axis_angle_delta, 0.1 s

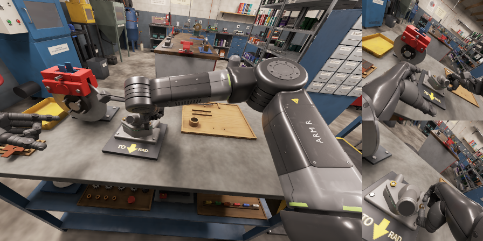R 585 -124 90, 6 -3 -100, 89 -46 6, 9, tips 17 30 106, 18 65 108, 6 43 74, -10 40 66, -21 39 60. L 533 136 184, -4 -93 -37, -100 1 9, 72, tips 15 12 123, 16 -104 124, 5 -46 85, -11 -41 84, -22 -43 89. Base. Head -26 28. Camera 187 -39 436, 68 -39 -62, -42 -90 9

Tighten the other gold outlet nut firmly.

right gripper: 0.9; thumb: 0.0 0.0 0.0; index: 0.0 0.0 0.0; middle: 0.0 0.0 0.0; ring: 0.0 0.0 -0.1; little: 0.0 0.0 0.0
left position: 0.0 0.0 0.0; rotation: 0.99 0.08 -0.10 0.1; gripper: 7.1; thumb: 0.0 0.0 0.0; index: -0.1 -0.1 0.0; middle: 0.1 0.3 -1.0; ring: 0.0 0.1 -1.6; little: 0.1 0.4 -2.7
base: 0.0 0.0 0.0
